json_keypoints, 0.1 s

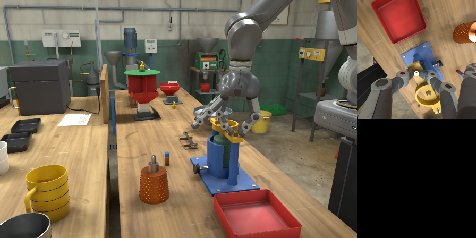R 525 -33 199, 0 0 -100, 78 -62 0, 11, tips 0 -19 176, 30 121 160, 0 16 178, -30 124 157. Camera 982 648 486, -35 -89 -30, -93 37 0
{"arm": {"points": [524.8, -33.0, 319.3, 512.6, -23.4, 199.3, 537.1, -42.8, 199.3], "thumb": [0.0, -18.5, 175.5], "index": [30.3, 121.2, 160.1], "middle": [0.0, 16.0, 178.0], "ring": [-30.3, 124.4, 157.3]}}

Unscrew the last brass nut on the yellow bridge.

{"arm": {"points": [524.8, -33.0, 319.3, 517.1, -26.9, 199.3, 532.7, -39.3, 199.3], "thumb": [0.0, -15.0, 174.2], "index": [30.3, 122.7, 158.1], "middle": [0.0, 8.6, 175.3], "ring": [-30.3, 123.0, 158.6]}}
